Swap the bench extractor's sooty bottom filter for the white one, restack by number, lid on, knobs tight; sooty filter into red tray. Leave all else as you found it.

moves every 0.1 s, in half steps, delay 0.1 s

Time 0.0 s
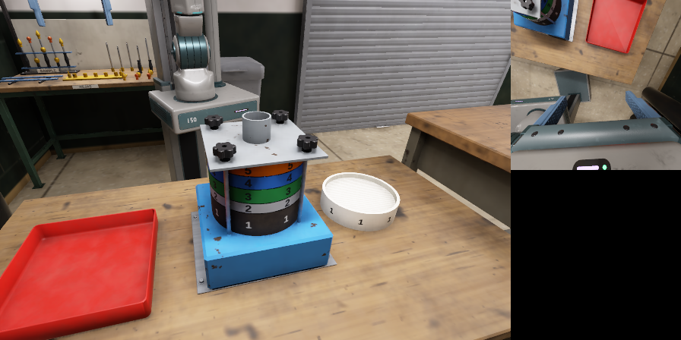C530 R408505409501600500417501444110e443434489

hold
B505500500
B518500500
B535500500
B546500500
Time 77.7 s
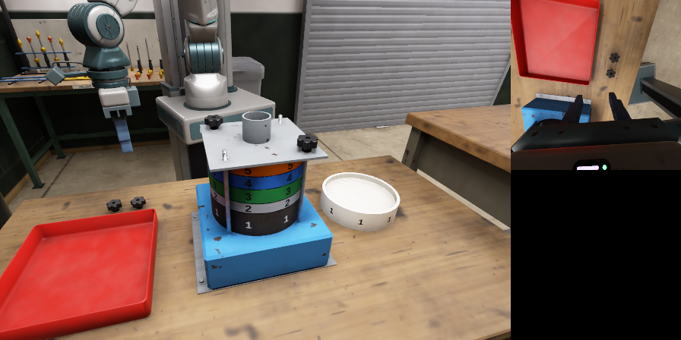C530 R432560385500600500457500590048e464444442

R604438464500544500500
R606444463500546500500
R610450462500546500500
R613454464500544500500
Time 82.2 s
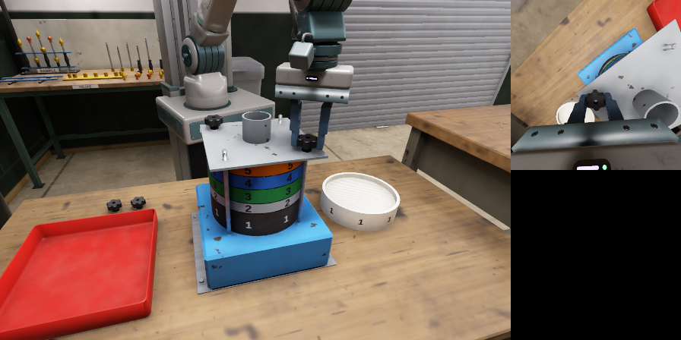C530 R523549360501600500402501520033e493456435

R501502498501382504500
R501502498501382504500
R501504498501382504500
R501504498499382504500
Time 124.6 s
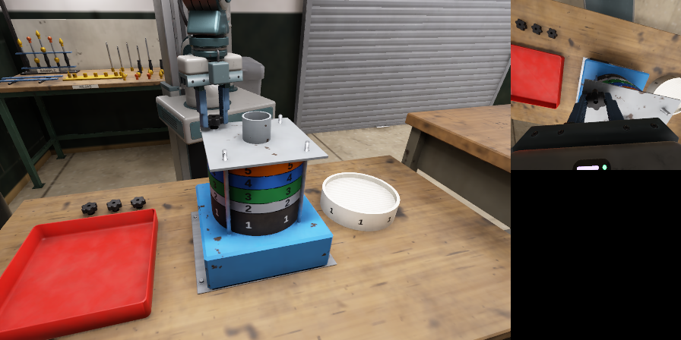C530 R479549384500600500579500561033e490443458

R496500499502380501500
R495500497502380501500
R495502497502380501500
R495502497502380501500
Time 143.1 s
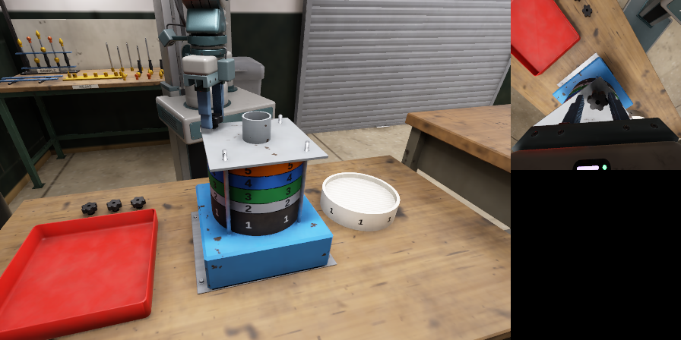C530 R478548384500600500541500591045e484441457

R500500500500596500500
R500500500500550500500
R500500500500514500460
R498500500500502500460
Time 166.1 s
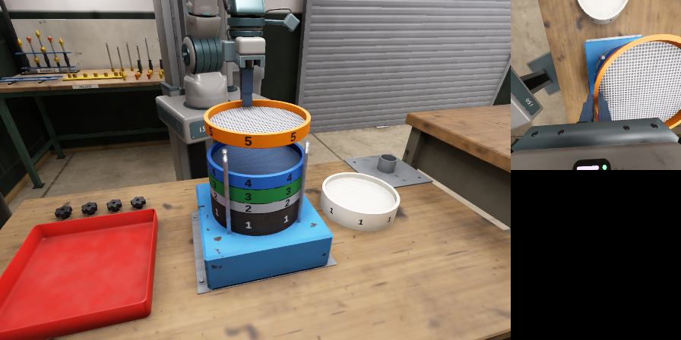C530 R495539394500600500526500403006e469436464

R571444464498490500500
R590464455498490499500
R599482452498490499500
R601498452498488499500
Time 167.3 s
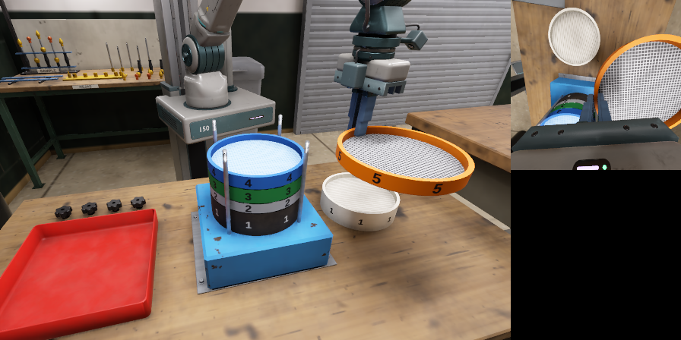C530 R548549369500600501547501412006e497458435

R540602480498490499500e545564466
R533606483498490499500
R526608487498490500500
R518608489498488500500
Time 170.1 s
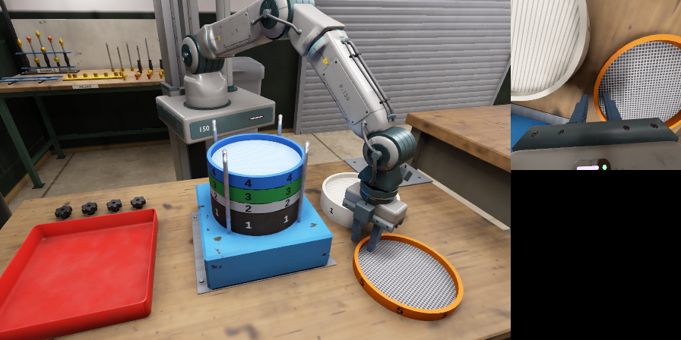C530 R561610363500600500563500423029e515499417

R500496500
R498480500
R498456500
R496420501500504500500
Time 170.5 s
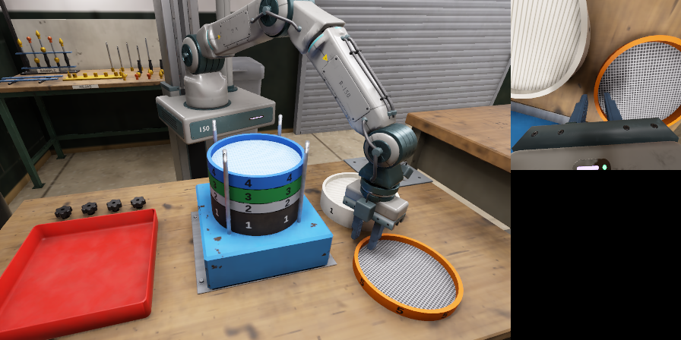C530 R560607363500600500563500423029e514498417

R493394504500510500500
R485382508500514500500
R476384512500512500500
R467388515500512500500
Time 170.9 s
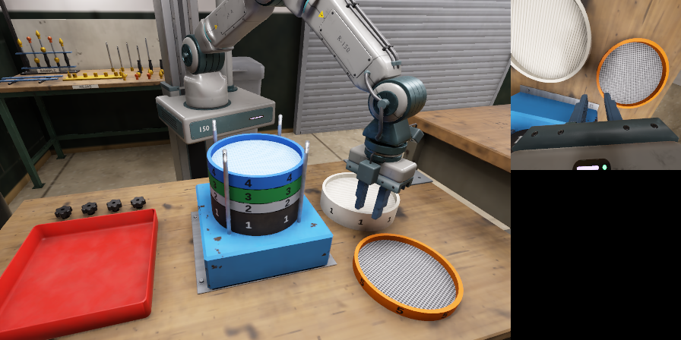C530 R558585364500600500558499418029e510483421

R457390519500514502500
R449396525502514501500
R441404529502512500500
R430412532500512500500
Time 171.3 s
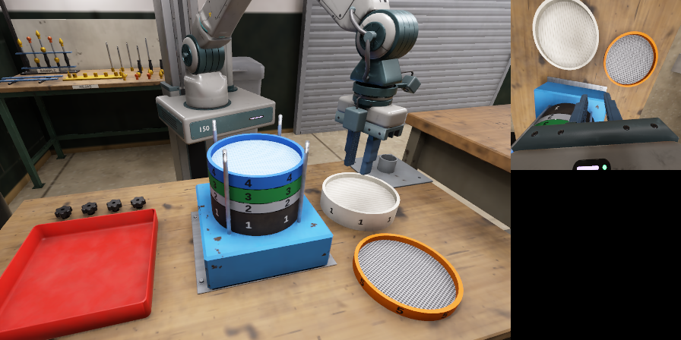C530 R548562369500600500550500413029e502466430

R420420536500512500500
R414432542502512501500e445434561
R406444544502512501500
R401458548500512502500
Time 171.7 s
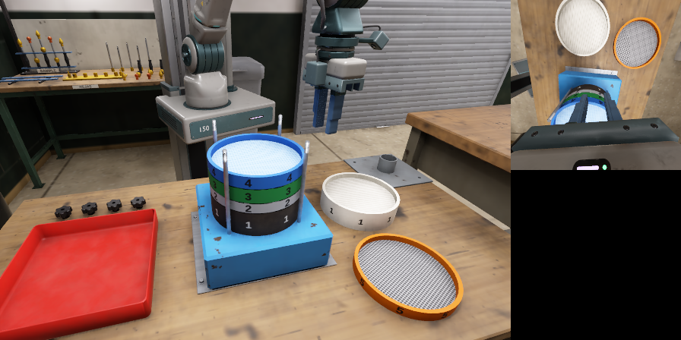C530 R533547376500600500543500410029e489450442

R395472549500512500500
R395490551500512500500
R397510549502512501500
R408536544502512501500
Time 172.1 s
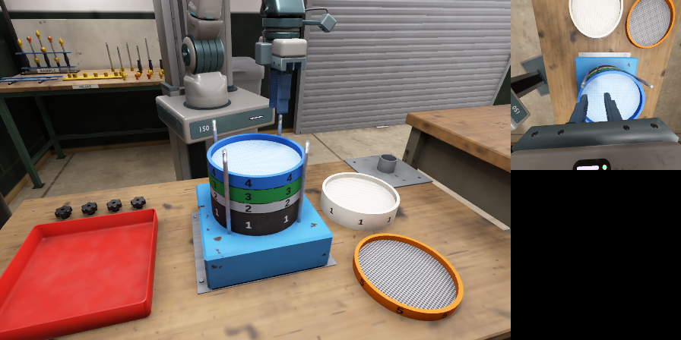C530 R509541388500600499533499406029e476439455

R424556535500512500500
R454558522500510500500
R480546511
R495526503500502502500
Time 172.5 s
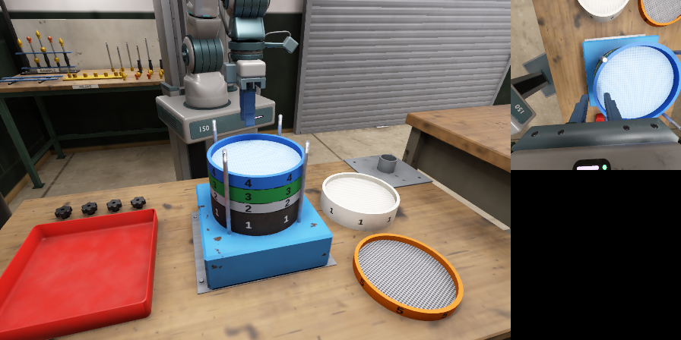C530 R496551394501600500526500404029e471437458

R498508500
hold
hold
hold
R500520500
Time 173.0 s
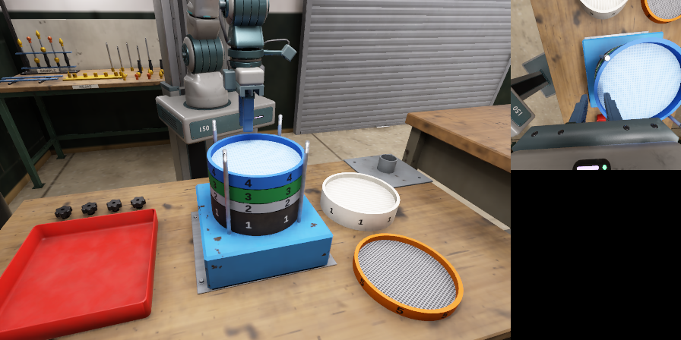C530 R495554394500600500525500403029e472438457

R500538498
R500534498
R500516500
R500504502
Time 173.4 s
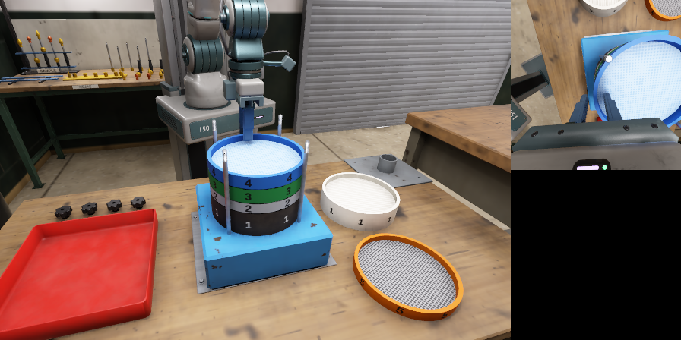C530 R495560394500600500525500403029e474440453

R500502500
R500500498500500500470
hold
hold
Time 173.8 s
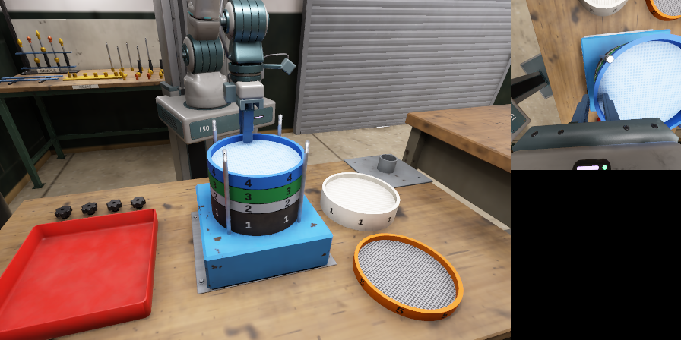C530 R495561394500600500525500403009e474440453

R500500500
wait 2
R500462500
R500424500
R500398500
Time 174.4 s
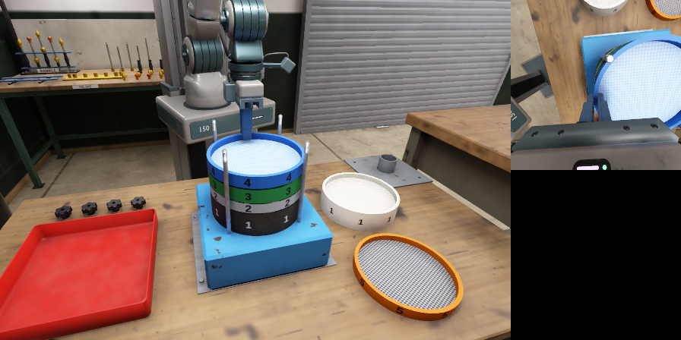C530 R495558394500600500525500403006e473439454

R503392497
R520400489500496500500
R541416482500492500500
R566442469500490500500
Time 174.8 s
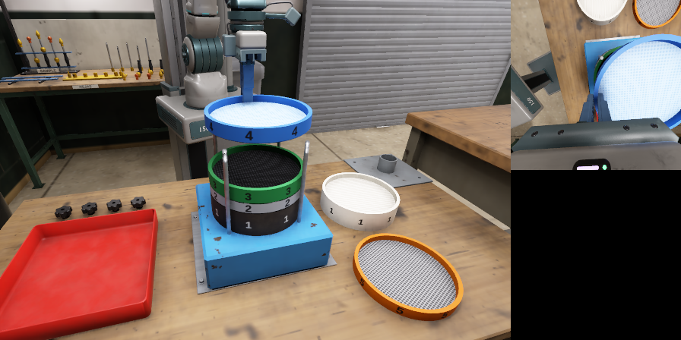C530 R496536393500600500526500404006e468435465

R584464458500490500500
R594486454500490500500
R596502453498488499500
R596516455498488499500
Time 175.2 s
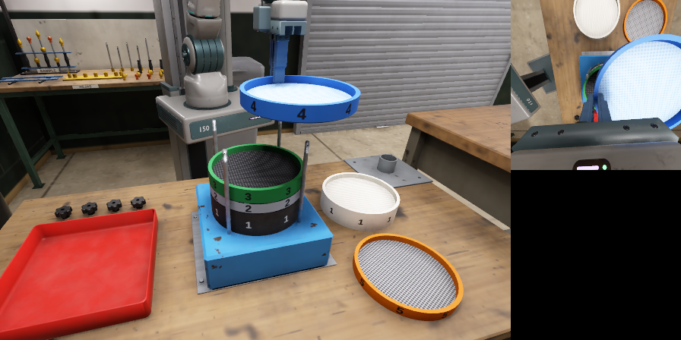C530 R513527386499600501533501406006e474438458

R592530456498490499500
R588544457498490499500
R583554461500490498500e562552449
R578564464500490498500
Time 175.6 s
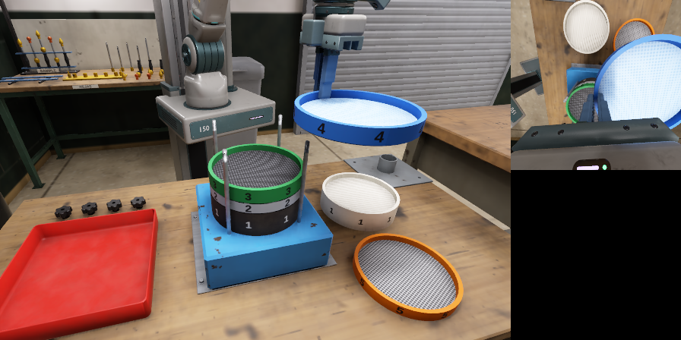C530 R533533376499600500541501409006e486447445

R570574466498488499500
R560582468498488499500
R553588472498490499500
R546594478498490500500
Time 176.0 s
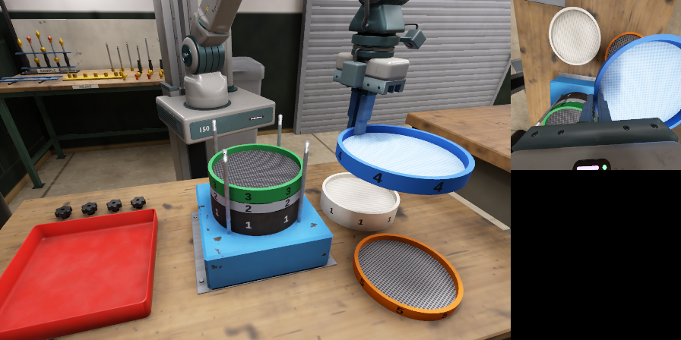C530 R548548369500600501549501413006e498460434

R539598482498490500500
R531600484500490498500
R524602488500490498500
R516604492498488499500
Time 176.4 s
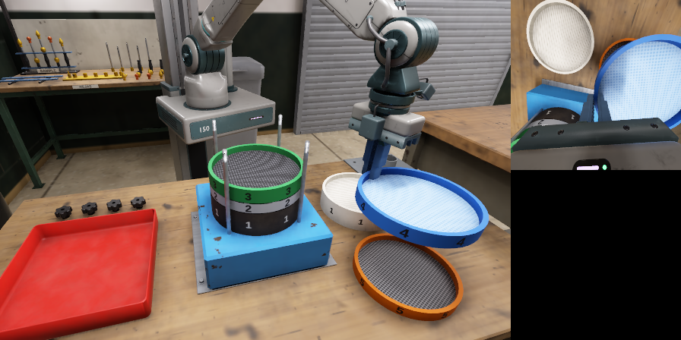C530 R556567365499600500554501416006e506474426

R513604495498488499500
R509604496500490498500
R505600497500490500500
R502570500
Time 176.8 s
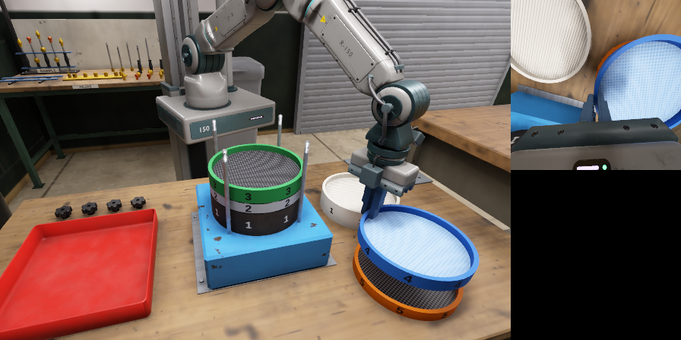C530 R560592364500600501562501421006e511487420

R502534500498498499500
R500514500
R498516500
hold
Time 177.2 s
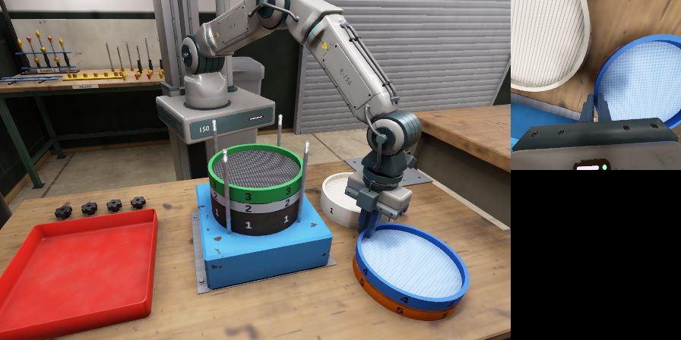C530 R560603363500600500564500423006e513494417

R498504500
hold
hold
R500500500
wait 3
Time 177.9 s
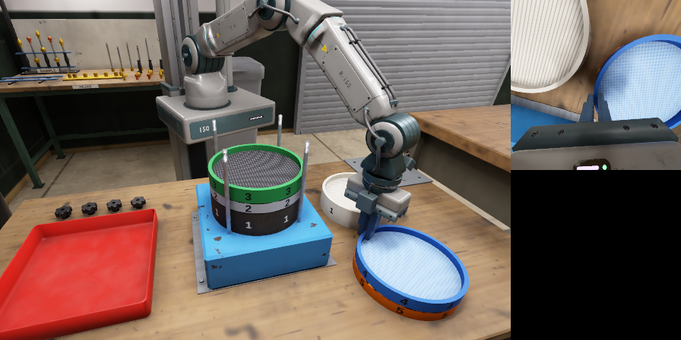C530 R560604363500600500564500423006e513494417

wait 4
R500500500500500500524
hold
hold
hold
R500496500
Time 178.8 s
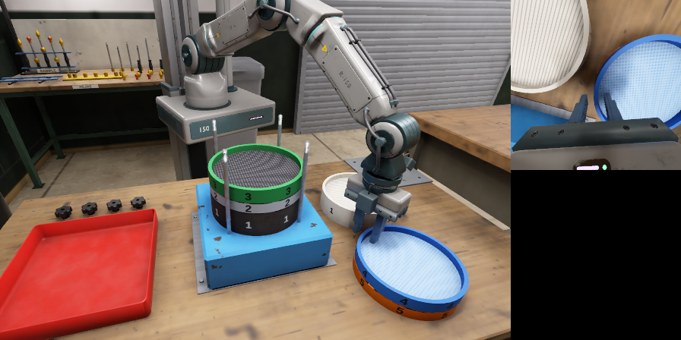C530 R560604363500600500564500423030e513495417

R498478500
R496454501
R493420504500506500500
R485396506500512500500
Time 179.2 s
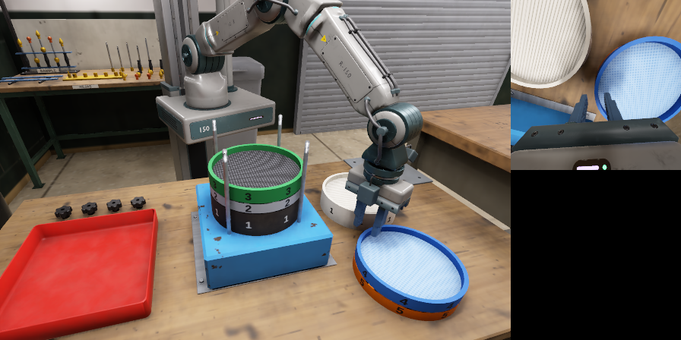C530 R560597363500600500563500423030e512491418

R474386513500512500500
R461388518500512500500
R450394523500514500500
R441400527502514500500
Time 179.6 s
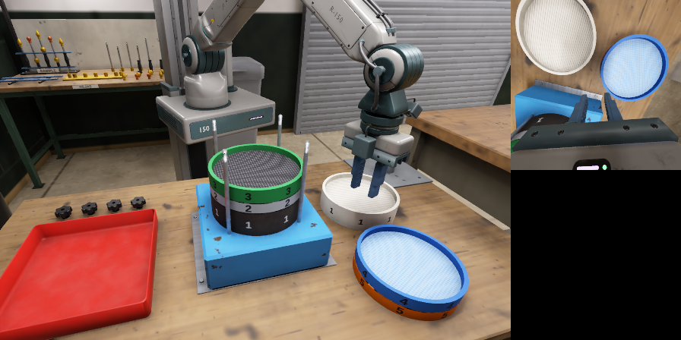C530 R554573366500600499556499417030e505474425

R432408532502512501500
R426414535500512502500
R419422539500512500500
R414430542502512500500
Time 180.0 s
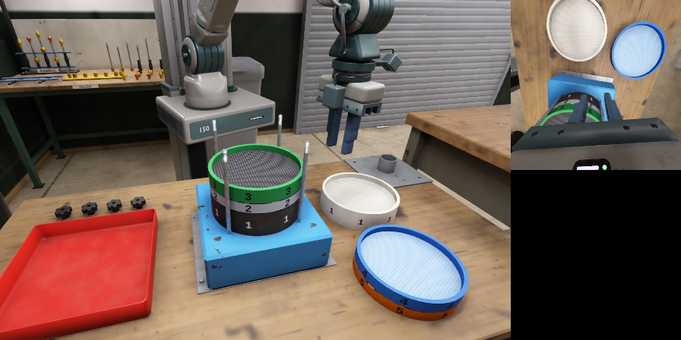C530 R541556372500600499549499413030e494457435

R406440544502514501500
R402452545500514502500
R399468548500512500500
R395488551502512500500
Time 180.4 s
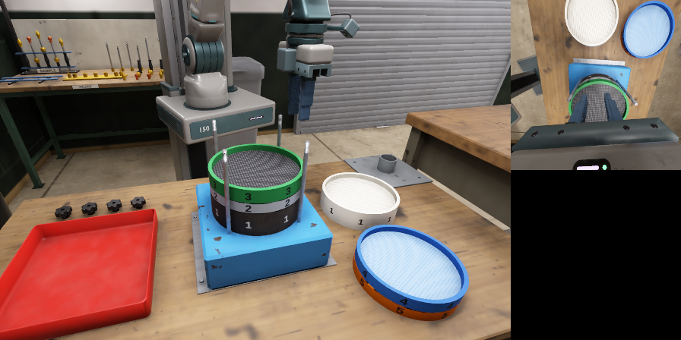C530 R521543382500600499540499408030e480443448

R401518548502512501500
R412546543500512502500
R436572531500512502500
R461582518500510500500
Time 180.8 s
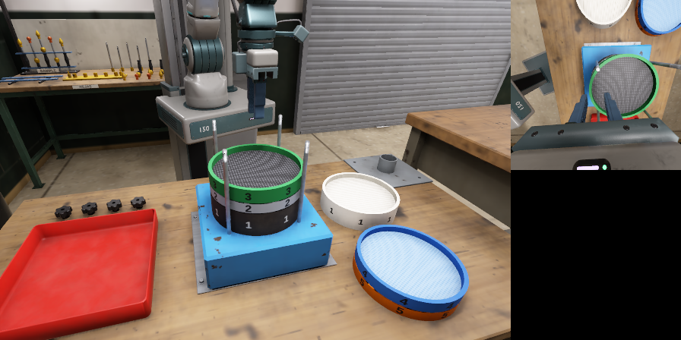C530 R498548393500600500530499405030e471438458

R484570508500508500500
R493544504
R498520500500502500500
R500506500
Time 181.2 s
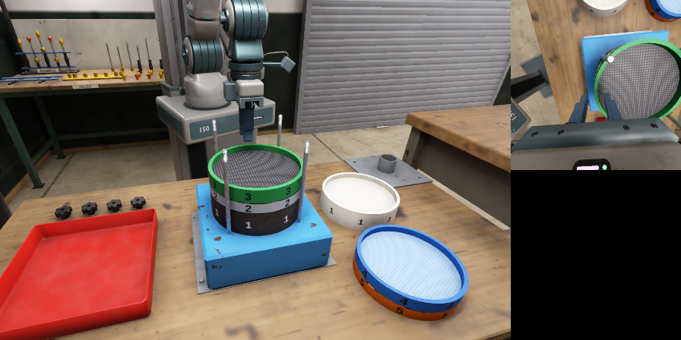C530 R495560394500600500526500403030e472440453

hold
R500498500
hold
hold
hold
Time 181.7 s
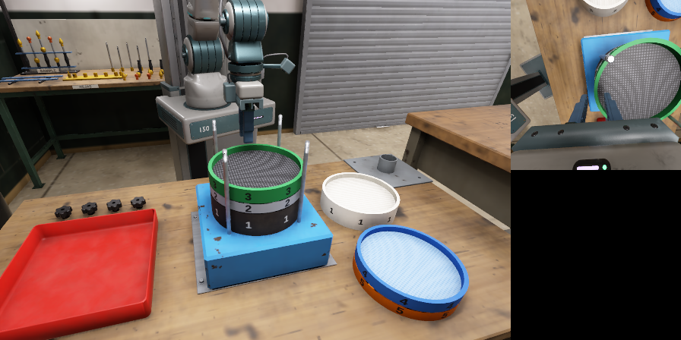C530 R495561394500600500525500403030e472440452

R500520500e514508490
R500538502
R502534501
R500518500
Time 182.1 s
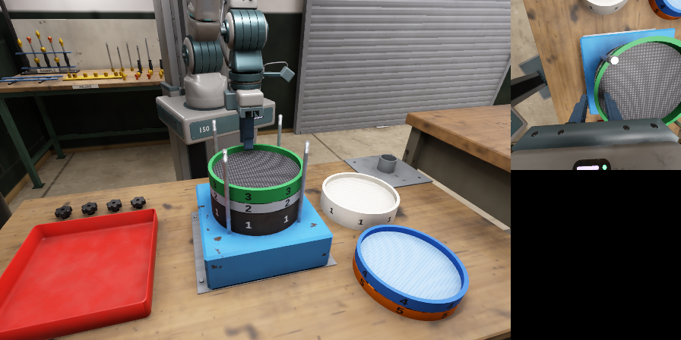C530 R495566394500600500525500403030e474441450

hold
hold
R500500500500500500470
hold
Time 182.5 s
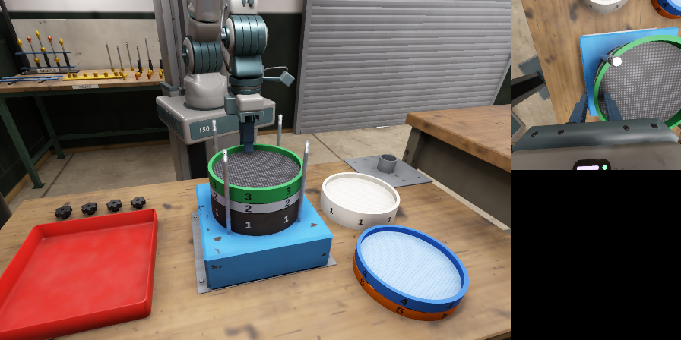C530 R495567394500600500525500403030e475442449

hold
hold
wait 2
R500470500
R500438500
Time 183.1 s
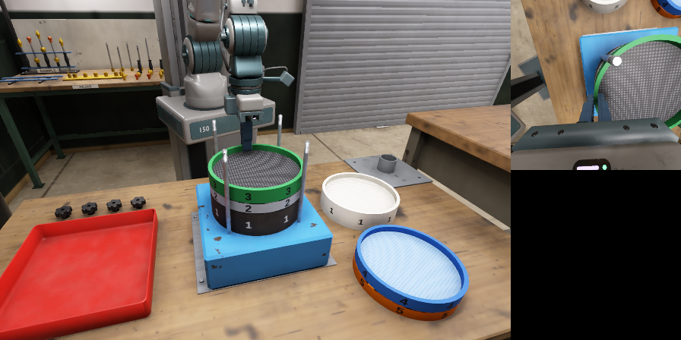C530 R495567394500600500525500403007e475442449

R500410500
R500398500
R500396498
R505400495
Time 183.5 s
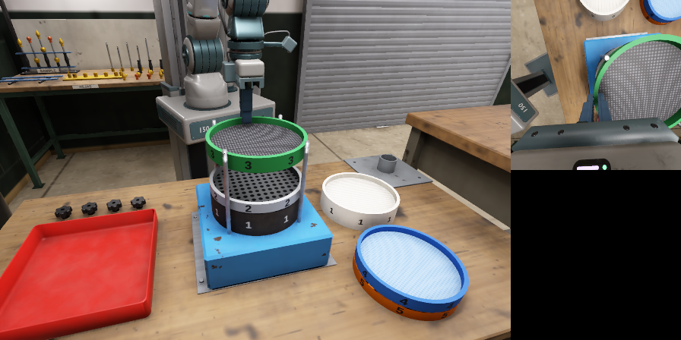C530 R495550395500600501525501403007e470437459

R524416488498496500500
R548434476498492500500
R575454463498490500500
R592468454498490499500
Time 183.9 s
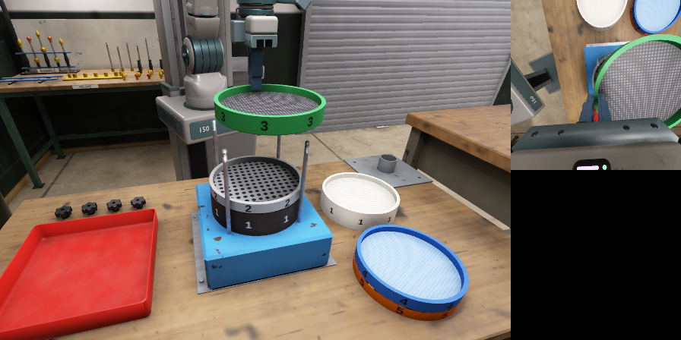C530 R502531391499600501529501404007e468436464

R599484452498488499500
R601498450498488499500
R601512450498488499500
R597524453498488499500
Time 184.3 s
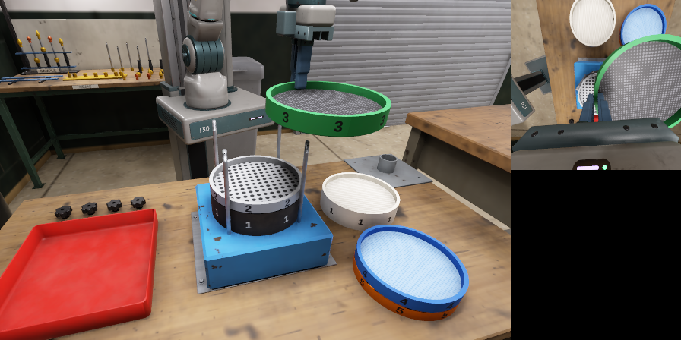C530 R523529381499600501537502407007e478441453

R592538456498488499500
R588552457497488497500
R579566460497488497500
R572576465496488499500
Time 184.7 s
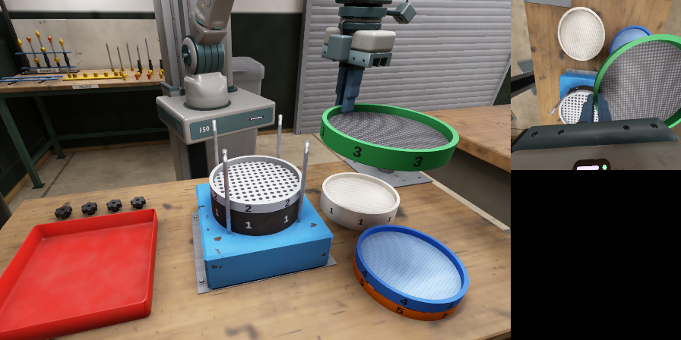C530 R542539372500600502545502411007e491452439

R561586470496488499500
R551594475498488499500
R540600480498488499500
R531604484498488499500e538560472
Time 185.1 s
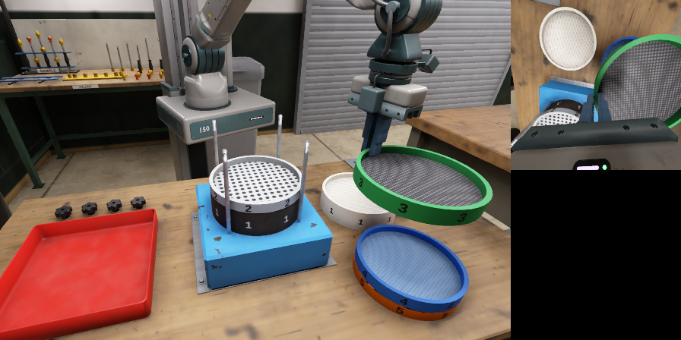C530 R555558366499600501553502415007e501466429

R524606488497488497500
R516608490497488497500
R509610494498488499500
R503604497498490499500
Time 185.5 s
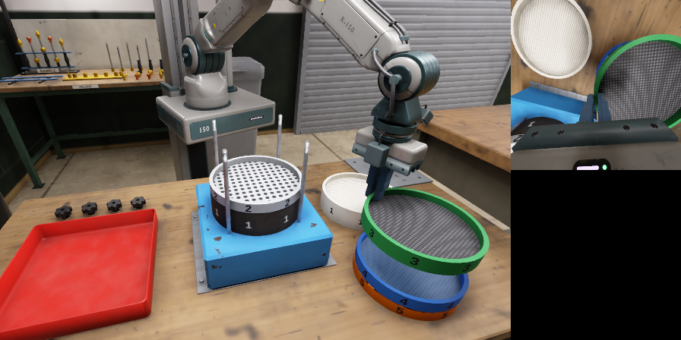C530 R560581364500600501561501421007e508480422

R501570498498494499500
R500534498
R500514498
R498514500
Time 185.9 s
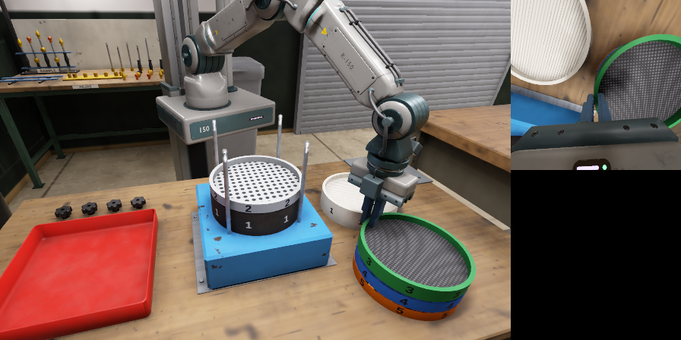C530 R560594363499600501564501423007e511490418

R498510500
hold
hold
R500498500500500500500
hold
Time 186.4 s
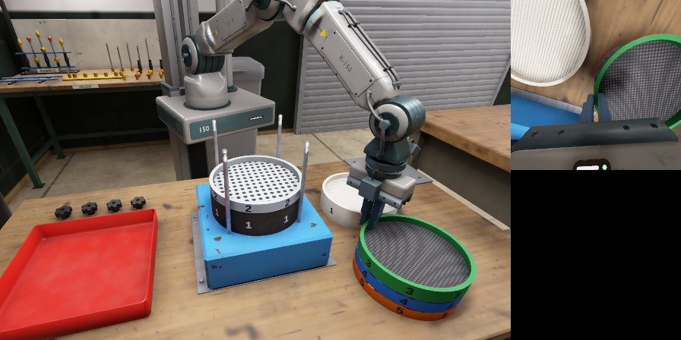C530 R560596363500600500564500423007e511490418

hold
hold
R500500500500500500523
hold
hold
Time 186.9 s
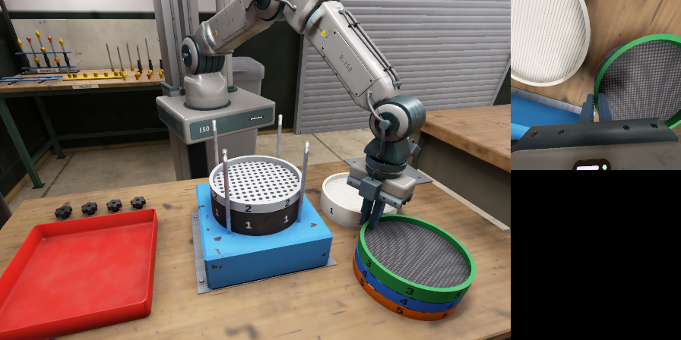C530 R561596363500600500564500423021e511490418

hold
R498494500
R498476500
R495448503500502500500
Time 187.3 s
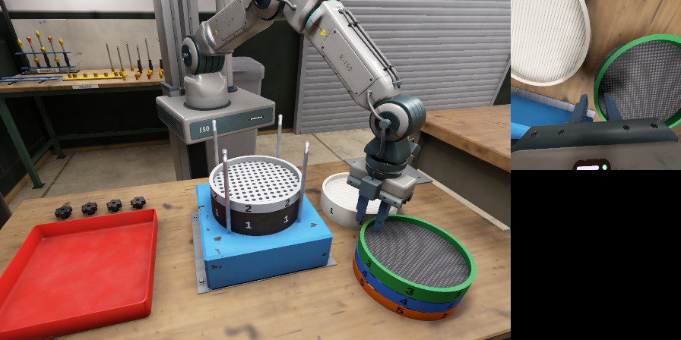C530 R560595363500600500564500423030e511489418

R484410508500508500500
R469386516500512500500
R452380522500514500500
R437390530500514502500
